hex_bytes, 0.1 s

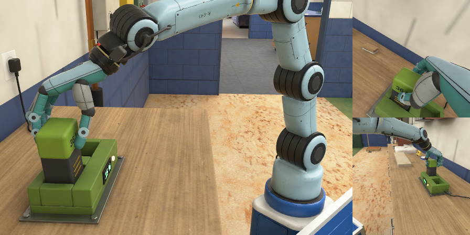R -227 279 634, -11 97 -21, -99 -13 -9, 52, tips 30 20 148, 24 91 150, 4 89 149, -16 86 145, -33 98 130. Camera 425, 0 35 94, 100 -1 0

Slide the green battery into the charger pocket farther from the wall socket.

7DE7F78247F781981EACD800800800800800800800800800800800800800800800
